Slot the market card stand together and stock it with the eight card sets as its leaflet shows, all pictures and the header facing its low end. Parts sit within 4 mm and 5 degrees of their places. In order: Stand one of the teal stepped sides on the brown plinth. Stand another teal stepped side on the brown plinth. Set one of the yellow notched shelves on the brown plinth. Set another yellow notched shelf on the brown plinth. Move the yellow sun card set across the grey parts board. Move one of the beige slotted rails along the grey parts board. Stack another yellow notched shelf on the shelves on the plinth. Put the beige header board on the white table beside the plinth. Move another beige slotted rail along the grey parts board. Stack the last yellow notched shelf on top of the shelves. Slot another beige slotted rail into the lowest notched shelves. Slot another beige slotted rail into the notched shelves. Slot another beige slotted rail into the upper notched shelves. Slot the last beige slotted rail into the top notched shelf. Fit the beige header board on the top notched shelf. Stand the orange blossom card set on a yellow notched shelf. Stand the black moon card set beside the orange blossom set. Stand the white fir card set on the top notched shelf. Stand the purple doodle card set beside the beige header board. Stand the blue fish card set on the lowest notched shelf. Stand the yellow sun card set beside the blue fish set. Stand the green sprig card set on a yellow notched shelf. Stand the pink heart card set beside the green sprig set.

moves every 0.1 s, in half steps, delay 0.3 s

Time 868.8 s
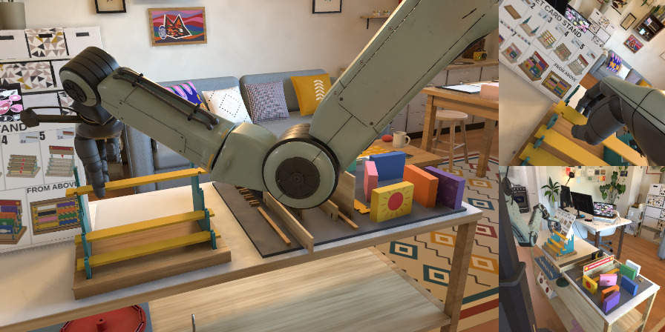C520 R420571426497600505463494593025t519531649i530575650m508575650r486551568e515545374

R498506506
R498502506
R500502506
R500504506
R501506504
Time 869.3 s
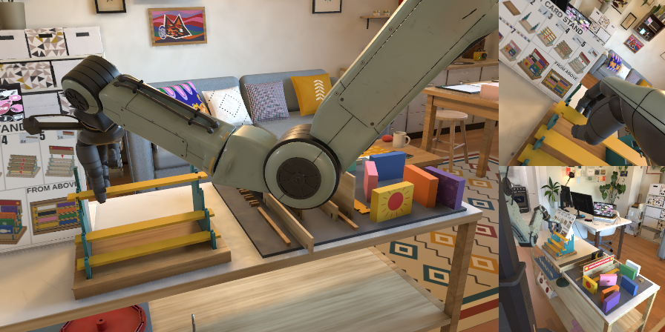C520 R419574427497600505463494593025t519530649i531575650m508575650r486551568e515545375

R503506503
R504506501
R504506501
R502506501
R499506502
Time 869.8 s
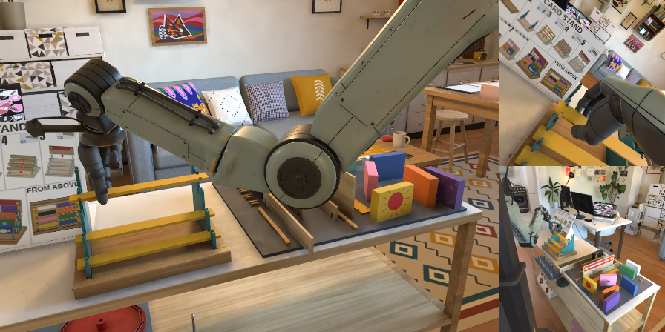C520 R420575428496600505463494593025t520530649i531575650m508575650r486551568e516545375

R496506501
R494506500
R496504499
R498502499
hold
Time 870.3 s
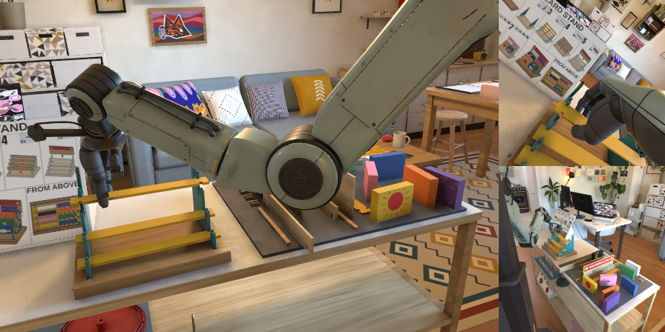C520 R419577429497600505463494593025t520530649i530575650m508575650r486551568e516545375

hold
R499504502501500498500
R499510502
R498510499501500498500i499493498m500490496r500501499
R500510500
R500510500
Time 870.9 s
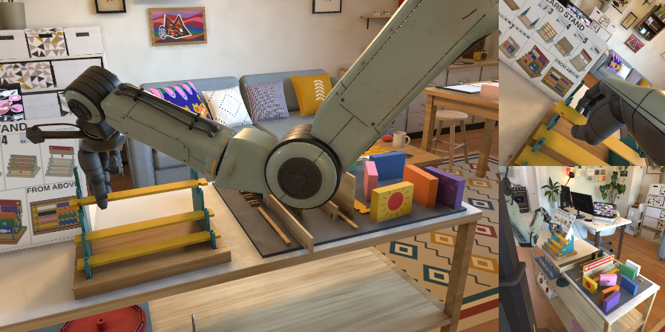C520 R419578429497600505463494593025t519530649i530575650m508575650r486551568e515545375

R502512499
R501512498
R501512498
R501512498
R501512498
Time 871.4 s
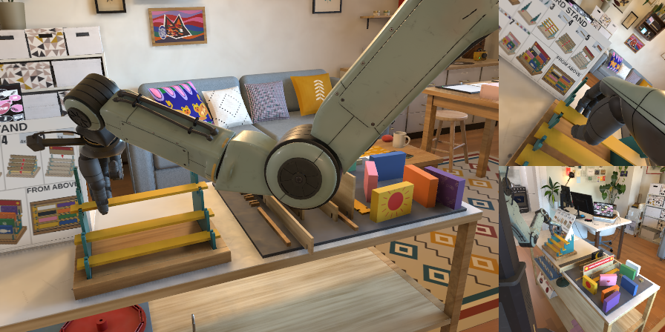C520 R419581429498600505463495593025t520530649i530575650m508575650r486552567e516545375

R500510500
R500508500
hold
R500502500
hold
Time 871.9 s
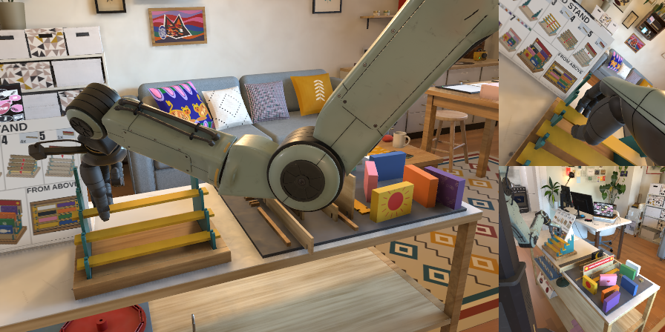C520 R419585428498600505463495593025t519530649i530575650m508575650r486552567e516546375

hold
Rt500512498i500495499m499493497
Rt500504499i500498499m500497499
Rt500499500i500501500m500501500
hold
Ri500501500m500501500
Rt500499500i500501500m500501500
Rt500497500i500503500m500503500
